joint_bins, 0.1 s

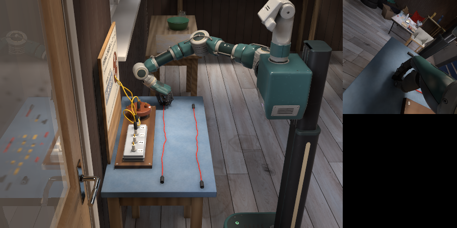R joints 94 42 -121 61 113 -106 -163, 505 -361 16, -5 -9 -99, -100 3 4, 12, tips 15 30 125, 24 56 126, 6 58 125, -10 40 66, -21 39 59. Torso joints 639. Base. Camera 488 1500 1001, -1 -87 -49, -100 1 0

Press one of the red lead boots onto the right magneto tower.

128 128 128 128 128 128 128 1 129 133 127 128 126 128 128 126 127 128 128 127 128 128 128 128 128 128 128
